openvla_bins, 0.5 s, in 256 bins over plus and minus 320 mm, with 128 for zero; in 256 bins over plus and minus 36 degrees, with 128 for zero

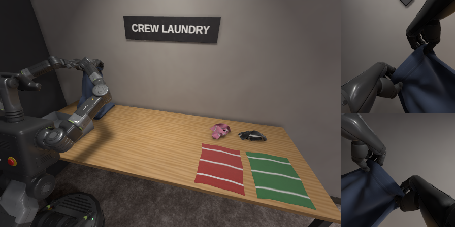R -594 -357 1279, 3 39 92, -13 -91 39, 0, tips 16 48 120, 19 62 126, 3 59 125, -13 54 122, -28 55 109. L -725 -366 1305, 18 41 90, -45 84 -30, 1, tips 18 -46 121, 23 -63 126, 4 -60 125, -13 -55 121, -27 -57 109. Base. Camera 733, 2 -87 -50

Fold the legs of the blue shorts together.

131 132 146 132 129 129 0 128 128 128 128 128 128 128 128 128 128 128 128 128 128 128 131 131 146 132 128 127 0 128 128 128 128 128 128 128 128 128 128 128 128 128 128 128 128 128 128
